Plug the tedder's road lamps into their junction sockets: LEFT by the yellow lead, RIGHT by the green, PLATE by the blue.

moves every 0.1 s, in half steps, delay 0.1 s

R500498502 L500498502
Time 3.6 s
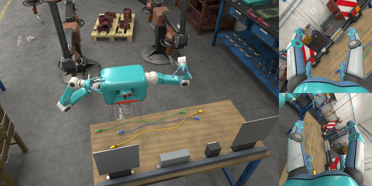C543 R425775562599507491493483402126t500427623i572500623m500572623r428500623e338834567 L584780590487507401401498513126t500573623i573500623m500427623r427500623e605846658

R500492502 L500492502
R500480502e494482506 L500480502e500486492
R500466504e492466512 L500466502e498474486
R498454504e492454512 L498454504e498462488
R500446502e494446510 L498446502e500452492
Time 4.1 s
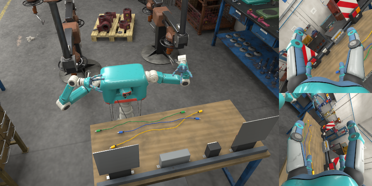C543 R425769562599507491493483402126t500427623i572500623m500572623r428500623e336827569 L584773591487507401401498513126t500573623i573500623m500427623r427500623e605840655

R500442500e496444506 L500442500e502448492
R500448500e498450504 L500448500e500452494
R500454500e498456506 L500454502e500460496
R500458500e498458506 L500456502e498462496
R500456500e498458506 L500456500e498460496
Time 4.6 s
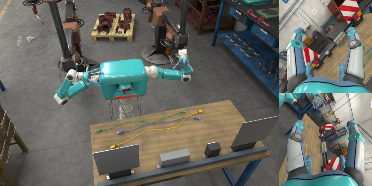C543 R425756562599507491493483402126t500427623i572500623m500572623r428500623e336815570 L584761591487508401401498513126t500573623i573500623m500427623r427500623e605828654

R500456500e498458506 L500456500e498462496
R500464500e496464508 L500464500e496468496
R500478502e496478506 L500478500e496482494
Re498492504
R500496500
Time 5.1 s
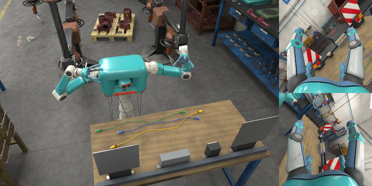C543 R425748562599507491493483402126t500427623i572500623m500572623r428500623e335805572 L584753591487508401401498513126t500573623i573500623m500427623r427500623e605819653

hold
hold
hold
B500500501
B500500505
B500500513
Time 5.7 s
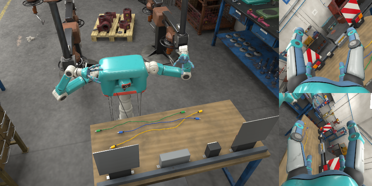C543 R425748562599507491493483402126t500427623i572500623m500572623r428500623e335805571 L584753590487508401401498512126t500573623i573500623m500427623r427500623e605819653

B500500523
L500496506 B500501531
B500502536
R502498498 B500502543
B500503550
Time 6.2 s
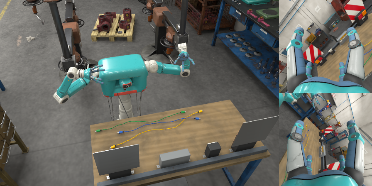C543 R433748559600507501502483401126t500427623i572500623m500572623r428500623e344805558 L588752603497508400400498503126t500573623i573500623m500427623r427500623e602819669

B500504556
R500498500 L500498502 B500505561
B500507566
L500498502 B500508571
B500510574
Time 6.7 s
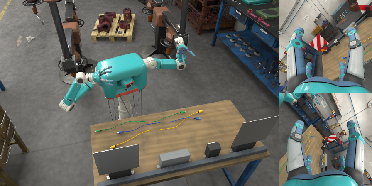C543 R449748555598507520521483404126t500427623i572500623m500572623r428500623e360805538 L593753629516508402401498483126t500573623i573500623m500427623r427500623e595819694

R502498500 B501511577
B501513580
L502498500 B501515582
B502516583
B503518584
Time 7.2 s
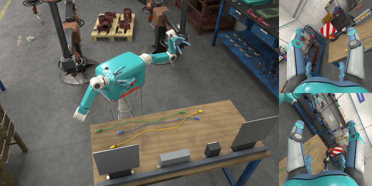C543 R477748556586507550550483415126t500427623i572500623m500572623r428500623e402805510 L590753671546508412412498453126t500573623i573500623m500427623r427500623e568819737

B504520581
B504522577
B504524571
B503526565
B502527563
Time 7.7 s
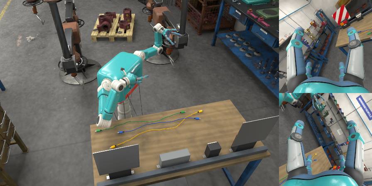C543 R504748564566507575574483436126t500427623i572500623m500572623r428500623e446805497 L575752710572507431431498428126t500573623i573500623m500427623r427500623e535819764

B502529563
B501531562
R500498502 B501532552
B501534547
B501535541
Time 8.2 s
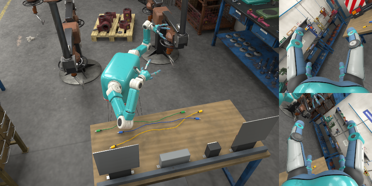C543 R523748576546507589588483456126t500427623i572500623m500572623r428500623e483805497 L556752735587507451451498413126t500573623i573500623m500427623r427500623e504819778

B500536530
L502498498 B499538525
B498539522
B498540517
B497540514
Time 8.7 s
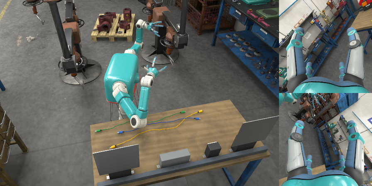C543 R532748583535507593593483466126t500427623i572500623m500572623r428500623e499805499 L547753744592508461461498408126t500573623i573500623m500427623r427500623e491819781

B498541506
L498496500 B503541502
R500498500 B515542496
B529541484
L514500496 B540539480
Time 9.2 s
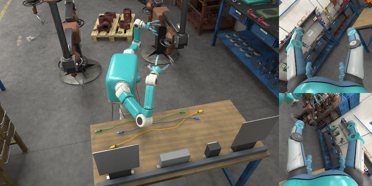C543 R537748587530507595594482471126t500427623i572500623m500572623r428500623e510805501 L543752749594507466466498406126t500573623i573500623m500427623r427500623e489819782

L512500496 B548538478
B553537478
B555536478
B555535478
R500498498 B550534478
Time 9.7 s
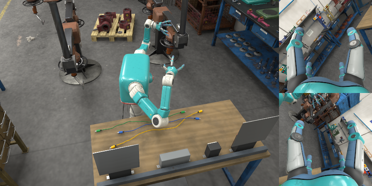C543 R570748585530507595594483472126t500427623i572500623m500572623r428500623e544805499 L576752747594508466467498406126t500573623i573500623m500427623r427500623e523819780

B540534478
B529533477
B516533476
B504533475
B499533470
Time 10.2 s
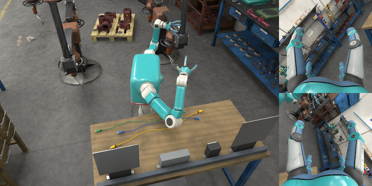C543 R588748584530507595594483472126t500427623i572500623m500572623r428500623e559805498 L594753746594508467467498406126t500573623i573500623m500427623r427500623e537819779

B497532477
B496531475
B496530468
B495529466
B495528459
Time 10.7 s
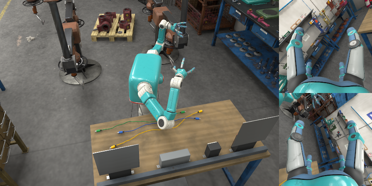C543 R580748576541507591590483460126t500427623i572500623m500572623r428500623e538805494 L606752736589507455455498411126t500573623i573500623m500427623r427500623e557819775

R498498498 L500498498 B496527454
B496525448
L502498498 B496525435
B496523431
B497521431
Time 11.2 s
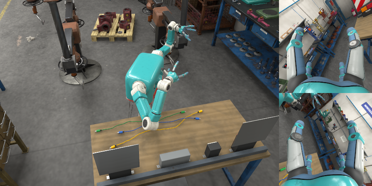C543 R565748565560507580580483442126t500427623i572500623m500572623r428500623e505805493 L625752715577508437437498422126t500573623i573500623m500427623r427500623e586819764

R500498500 B497519427
B498518421
B498516420
L500498500 B498514420
B499512419
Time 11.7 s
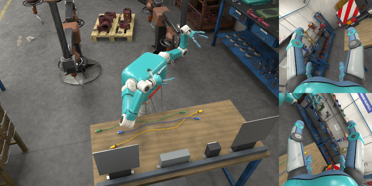C543 R541748555580507560560483422126t500427623i572500623m500572623r428500623e463805504 L641752682556508418418498443126t500573623i573500623m500427623r427500623e618819739

B500509421
R500498498 L500498498 B501508421
B501507423
B502505427
B502503432
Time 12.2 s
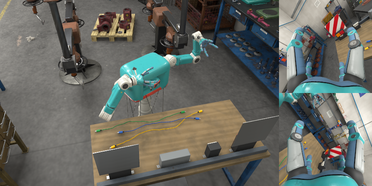C543 R518748551593507537537483409126t500427623i572500623m500572623r428500623e433805520 L648752647533508406406498467126t500573623i573500623m500427623r427500623e639819713

B503501435
B503500440
L500498502 B503499445
B502498452
B502497459
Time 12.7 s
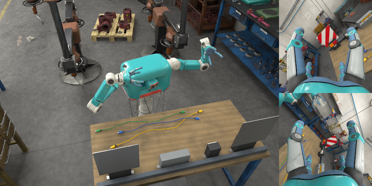C543 R498748552599507513514483403126t500427623i572500623m500572623r428500623e406805544 L647752615509507401400498490126t500573623i573500623m500427623r427500623e654819678

B501496468
B501495477
L500498502 B501494485
R502498502 L500498504
hold
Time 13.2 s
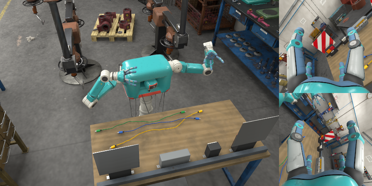C543 R491748553600507505506483402126t500427623i572500623m500572623r428500623e400805551 L645753602501508400400498499126t500573623i573500623m500427623r427500623e657819667

hold
hold
hold
hold
hold
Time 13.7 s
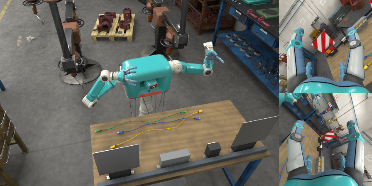C543 R491748553600507504505483402126t500427623i572500623m500572623r428500623e400805552 L645753602500508400400498500126t500573623i573500623m500427623r427500623e657819667

R496502500502500504500t500504500i496500500m500496500r504500500 L494502502498508508500t500496500i496500500m500504500r504500500 B500500500
R494510496504502508500t500512500i488500500m500488500r512500500 L488510500497520518500t500488500i488500500m500512500r512500500
R490520490505504516500 L480522497497538532500t500488500i488500500m500512500r512500500
R484530488507506522500t500510499i489500499m500490499r510500499 L474530497499550546500t500490500i489500500m500511500r511500500
R482536485507506526500t500507499i490500499m500490499r510500499 L470532495502556556500t500493500i489500500m500511500r511500500
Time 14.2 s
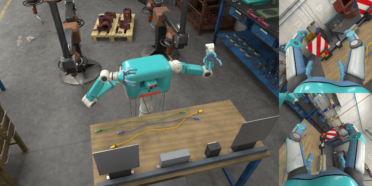C543 R489752552599516503505487401110t500438623i561500624m500561624r439500624e397803554 L641756602479504402404480520110t500561623i561500623m500439624r439500624e655828662

R483538483507508526500t500506500i489500500m500489500r511500500 L470534491508558562500t500495500i489500500m500511500r511500500
R483538483507508526500t500505500i488500500m500488500r512500500 L474534487514558564500t500495500i489500500m500511500r511500500
R483538483507508526500t500506500i487500500m500488500r512500500 L476536485518556565500t500495500i489500500m500511500r511500500
R484538486507510524500t500507500i489500500m500489500r511500500 L479536481524554565500t500493500i489500500m500511500r511500500
R484540486507510524500t500508500i495500500m500495500r505500500 L483534477528552565500t500492500i496500500m500504500r504500500
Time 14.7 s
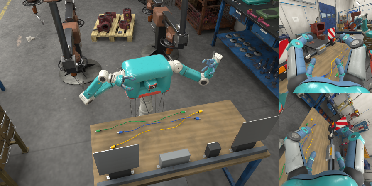C543 R484763547592540498500494400085t500448623i545500623m500546623r454500623e392799558 L633766599434486426454429554086t500553624i547500623m500453623r453500624e647844653

R484540486505510522500t500508500i496500500m500495500r505500500 L487534474532548563500t500491500i495500500m500505500r505500500
R484540486505510522500t500509500 L489536472536546561500t500491500
R486542488505510522500t500501500i493500499m500493499r507500499 L493536468540546561500t500501499i495500499m500505499r505500499
R486540488505510520500t500509499i482500496m500482496r518500496 L495534464544544561500t500491498i482500496m500518496r518500496
R486540488503510520500t500503500i496500500m500496500r504500500 L497536462546542561500t500497499i496500499m500504499r504500499
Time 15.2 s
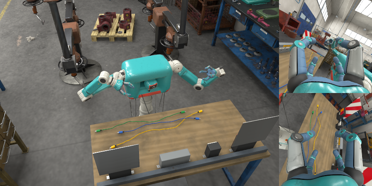C543 R480776543581558492491499400068t500457623i538500623m500538623r462500623e389796562 L630776591422461450527408529070t500544623i539500623m500461623r461500623e639855650

R486542488503510520500i504500501m500504501r496500501 L499536460548540562500t500486498i487500497m500513497r513500497
R486542490503512520500 L503536458550538560500t500500501i508500502m500492502r492500502
R488542488503512518500 L503536458552536560500t500502501
R488542488501512518500i503500500 L505536458552534560500i510500502m500490502r490500502
R486542490501510518500 L505536456554532558500
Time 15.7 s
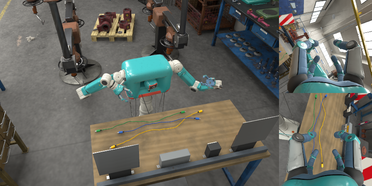C543 R476787539569571487482500402064t500461623i538500623m500538623r462500623e387794565 L630785580433442454572435477058t500537623i535500623m500465623r465500623e633860653

R488542490501510518500 L505536456556530558500
R488542490502512516500 L505536458558526560500
R488542490502512516500 L505538458560524560500
R488542490502512516500 L503538462560522558500
R490542490500512516500 L503538464562518558500
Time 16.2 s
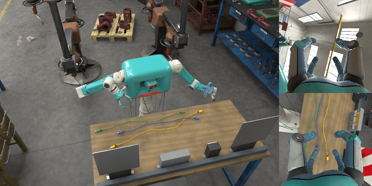C543 R472801536553583482471498404065t500461623i539500623m500539623r461500623e385793567 L633798566456440433577513438066t500540623i540500623m500460623r460500623e634859666

R490544490500512516500 L501538466562514560500
R488544490500510516500 L497538470564510560500
R488542490500510514500 L493540472566506558500
R490542490500512514500 L491540478566502556500
R490544490500512514500 L489542482568496556500
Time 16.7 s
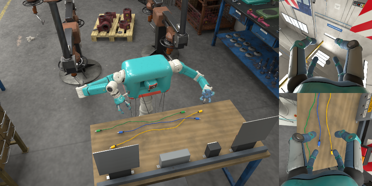C543 R469813533540589477463493408065t500461623i539500623m500539623r461500623e385793567 L633809558475465410548577457066t500540623i540500623m500460623r460500623e644845676

R490544490498510514500 L484544486570490554500
R488544490498510514500 L478544489570486550500
R490544492498512514500 L472546495571482548500
R490544492498512514500 L472546501571476544500
R490544490498510512500 L474544507571468538500e516430434
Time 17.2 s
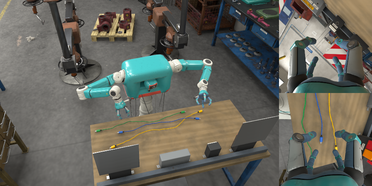C543 R466827530523593472453485413065t500461623i539500623m500539623r461500623e387797564 L628824554492525404497597526066t500540623i540500623m500460623r460500623e659803671

R490544492498510512500 L470544511571466532500e510504420
R492542492498510512500 L462548515571464528500
R492542492498510512500 L459548517571462522500
R492540492498510510500 L461540517564464514500
R492532494498508508500 L466532515554466508500
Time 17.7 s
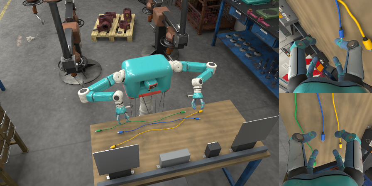C543 R464838527511594468448478417065t500461623i539500623m500539623r461500623e389801562 L620837558505575434459562567066t500540623i540500623m500460623r460500623e660808650

R494522498498504506500 L478524513540474503500e483508417
R496512498498502504500 L486514510526484501500e488500448
R500504500500502502500 L494504506512492498500
L498500502
L502498500500498500500
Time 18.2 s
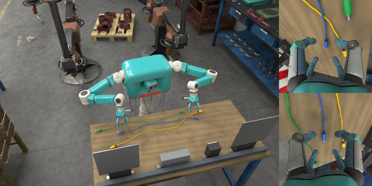C543 R462844526505594467446475420065t500461623i539500623m500539623r461500623e390805560 L614844561513592463442537572066t500540623i540500623m500460623r460500623e656811631

R498498502
Rt500502500i498500500m500497500r503500500 Lt500497500i497500500m500503500r503500500
R500500498504500502500t500511500i489500500m500489500r511500500 L502500496504500500500t500489500i489500500m500511500r511500500
R500504494510502506500t500512500i488500500m500488500r512500500 L504506490512500500500t500488500i488500500m500512500r512500500
R500512486518502511500t500506500i493500500m500494500r506500500 L507512482520498501500t500498499i497500499m500503499r503500499
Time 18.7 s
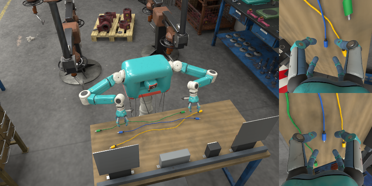C543 R462845526504595468446475420060t500463623i537500623m500537623r463500623e391805560 L614844561513593464441536572060t500537623i537500623m500463623r463500623e656811630

R501518482524502513500t500508497i487500496m500487496r513500496 L509516476526496499500t500490497i486500496m500514496r514500496
R501522482528504515500t500503500i496500500m500497500r503500500 L509518474530496499500t500498500i497500500m500503500r503500500
R501524482528504515500t500509497i488500496m500487496r513500496e539508469 L509522474530496499500t500489498i485500496m500515496r515500496e478496449
R500532484524502513500t500498502i502500502m500502502r498500502e533500475 L509532478526496499500t500502502i502500502m500498502r498500502e481490459
R500544488518502511500t500498501e527508481 L506544484520498499500t500496499i494500498m500506498r506500498e483502469
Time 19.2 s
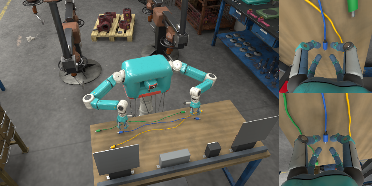C543 R462851521492599490446487417035t500475622i524500622m500524622r476500622e400808552 L617850555513598488439517577037t500525622i524500622m500476622r476500622e651811618

R500548494510502506500 L502548490512498500500t500503501i505500502m500495502r495500502e489516484
R500546498 L500544498
R500534502m500501500 L500532502
R500520502 L498520502
R498508502500500500500 L500508502
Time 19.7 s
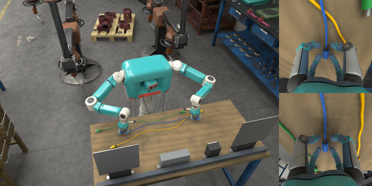C543 R462863520487599498445491417039t500473623i526500623m500526623r474500623e404812550 L618862553514599499437510577038t500526623i525500623m500475623r475500623e648815614

R498502502 L500502502
hold
hold
Rt500504500i495500500m500495500r506500500 L500498502500504500500t500496500i496500500m500504500r504500500
L500498504500506498500
